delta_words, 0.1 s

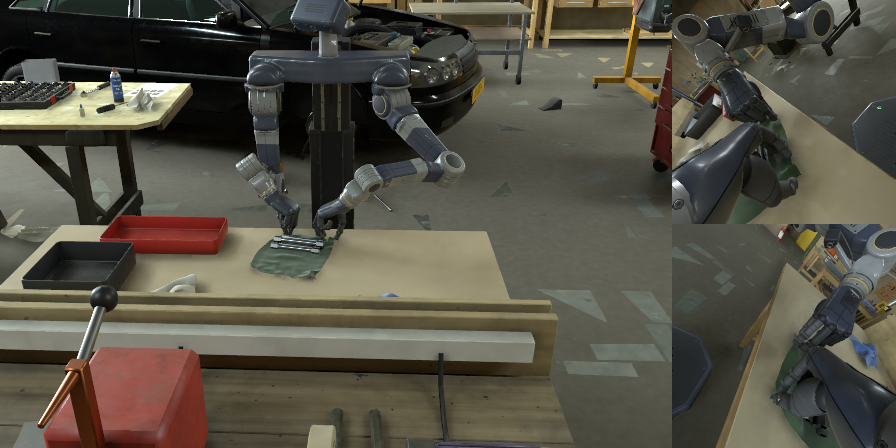R -160 908 1883, -1 100 -3, 96 0 -29, 0, tips 15 38 125, 17 51 126, 6 45 63, -10 43 56, -22 42 51. L -27 902 1841, -6 100 -2, 96 5 -29, 28, tips 15 -25 124, 24 -68 125, 6 -68 126, -10 -40 66, -21 -39 59. Base. Camera 1744, 0 43 90, 100 1 0

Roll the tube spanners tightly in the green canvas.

R down 1 open 1t504532484i506471484m500499500r500500500l501499501 L down 2 open 1t499500500i501500500m500500500r500500500l500500500
